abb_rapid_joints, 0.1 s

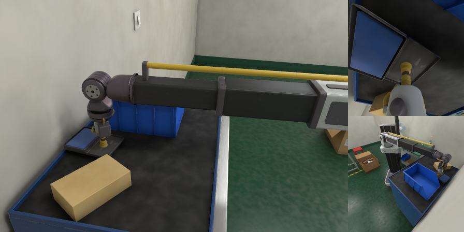R joints -48 90 205 195 0 -89 -125, 636 663 21, 2 2 -100, -12 -99 -2, 0. Torso joints 670. Camera -29 873 510, 71 -50 -50, -56 -83 2
MoveAbsJ [-48.5,90.3,204.5,195.3,0.1,-88.8,-124.6], vmax, fine, tool0;
g_MoveTo 0.0;
Set_torso [670.1];

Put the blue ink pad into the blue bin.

MoveAbsJ [-48.5,91.9,193.1,184.0,0.1,-83.7,-118.9], vmax, fine, tool0;
